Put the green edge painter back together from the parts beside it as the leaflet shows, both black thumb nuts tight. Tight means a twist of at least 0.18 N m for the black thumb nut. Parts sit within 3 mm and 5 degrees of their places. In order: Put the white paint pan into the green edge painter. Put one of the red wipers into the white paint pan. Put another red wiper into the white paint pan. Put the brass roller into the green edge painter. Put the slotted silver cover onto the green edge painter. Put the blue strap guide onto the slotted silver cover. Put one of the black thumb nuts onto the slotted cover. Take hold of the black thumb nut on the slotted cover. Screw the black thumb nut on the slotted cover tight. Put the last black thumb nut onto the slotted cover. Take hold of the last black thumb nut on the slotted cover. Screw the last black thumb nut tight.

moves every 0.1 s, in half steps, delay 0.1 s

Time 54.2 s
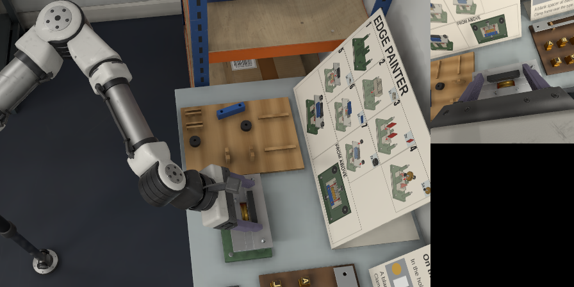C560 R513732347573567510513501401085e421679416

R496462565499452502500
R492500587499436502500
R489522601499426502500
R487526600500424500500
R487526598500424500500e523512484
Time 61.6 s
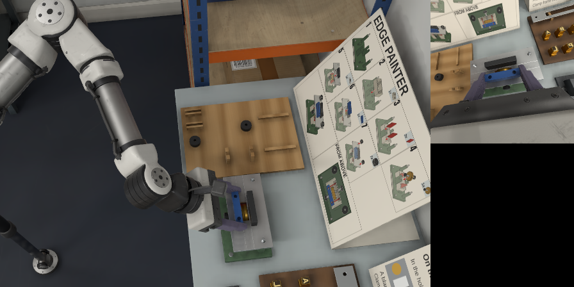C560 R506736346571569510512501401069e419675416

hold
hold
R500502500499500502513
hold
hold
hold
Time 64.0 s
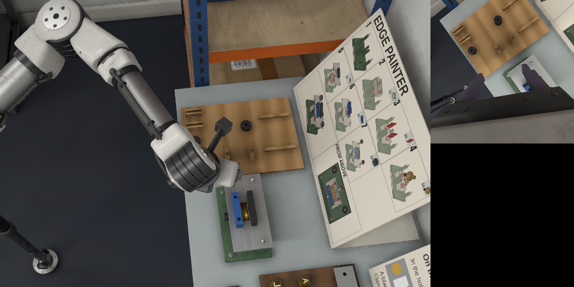C560 R494732369514589543598494479082e424673411

R467526557475392491500e464502532
R470524554478392483466e450514544
R475524553479392480500e442524550
R477526554479392478500e434528552
R479524554479394478500e425528552
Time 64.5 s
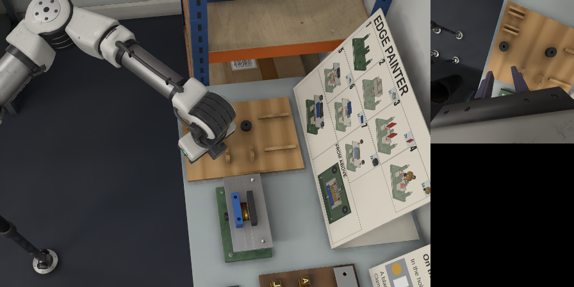C560 R486739383490597521572492569038e415677420

R480522550481402478500e424528547
R487520540484422481500e438532537
R491518526489444487500e453534526
R496516515493468494500
R498512508499486498500
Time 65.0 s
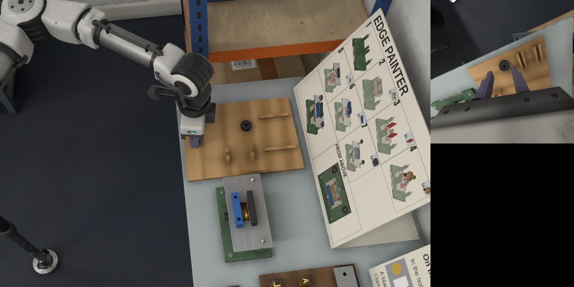C560 R481744394499600501502499600038e399685430

R499508502500496500500
hold
hold
hold
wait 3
R500510500
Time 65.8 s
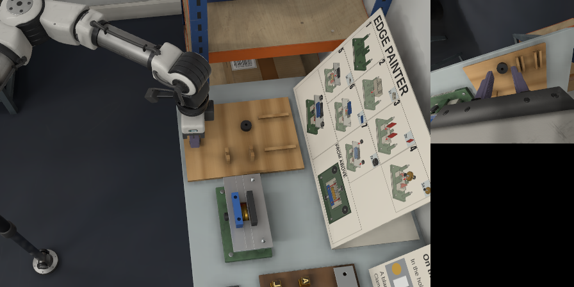C560 R481746395500600500496500600038e398686431

R500520500
R500528500
R500528500
R500522500
R500512500
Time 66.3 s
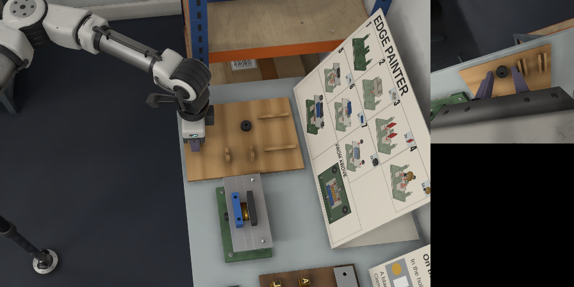C560 R481752395500600500496500600038e398689431

R500506500
hold
R500500500
R500498500500500500476
hold
R500500500
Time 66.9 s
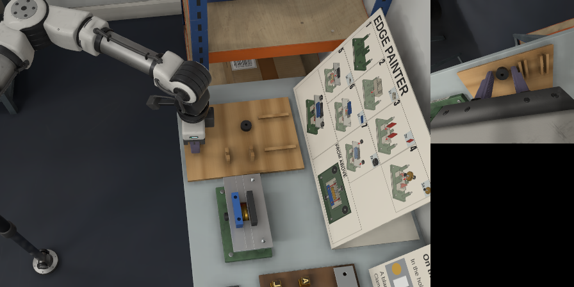C560 R481753395500600500496500600038e398690431

hold
hold
hold
hold
hold
R500484500
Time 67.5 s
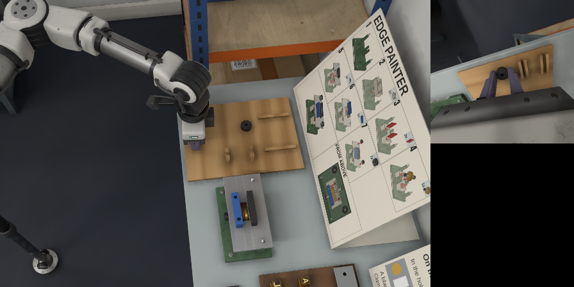C560 R481753395500600500496500600025e398690431

R501464498
R505436489e506464493
R513418477e518454486
R530424450e542458474
R544446425e564470464
